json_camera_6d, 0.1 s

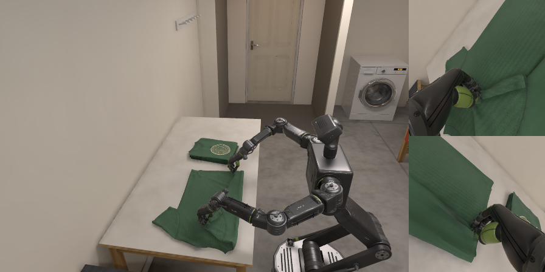R 210 242 1931, 12 87 48, -98 1 22, 0, tips 15 49 120, 24 57 125, 3 57 125, -13 53 122, -28 54 109. L 19 470 1537, 13 89 44, 84 14 -53, 0, tips 15 -48 121, 19 -58 126, 4 -57 125, -12 -52 122, -27 -53 109. Base. Camera 1201, -6 -87 -49
{"right": {"position": [0.210, 0.242, 1.931], "rotation": [-0.182, 0.492, -0.852, -0.976, 0.013, 0.216], "gripper": 0.000, "thumb": [0.015, 0.049, 0.120], "index": [0.024, 0.057, 0.125], "middle": [0.003, 0.057, 0.125], "ring": [-0.013, 0.053, 0.122], "little": [-0.028, 0.054, 0.109]}, "left": {"position": [0.019, 0.470, 1.537], "rotation": [0.529, -0.441, 0.725, 0.839, 0.142, -0.526], "gripper": 0.000, "thumb": [0.015, -0.048, 0.121], "index": [0.019, -0.058, 0.126], "middle": [0.004, -0.057, 0.125], "ring": [-0.012, -0.052, 0.122], "little": [-0.027, -0.053, 0.109]}, "base": [0.000, 0.000, 0.000]}

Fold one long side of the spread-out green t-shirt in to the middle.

{"right": {"position": [0.210, 0.245, 1.932], "rotation": [-0.182, 0.490, -0.853, -0.975, 0.021, 0.220], "gripper": 0.000, "thumb": [0.019, 0.071, 0.107], "index": [0.020, 0.040, 0.117], "middle": [0.004, 0.048, 0.120], "ring": [-0.013, 0.052, 0.122], "little": [-0.028, 0.054, 0.109]}, "left": {"position": [0.018, 0.477, 1.541], "rotation": [0.537, -0.435, 0.723, 0.831, 0.128, -0.541], "gripper": 0.000, "thumb": [0.019, -0.072, 0.108], "index": [0.019, -0.038, 0.117], "middle": [0.004, -0.048, 0.121], "ring": [-0.012, -0.052, 0.122], "little": [-0.027, -0.053, 0.109]}, "base": [0.000, 0.000, 0.000]}
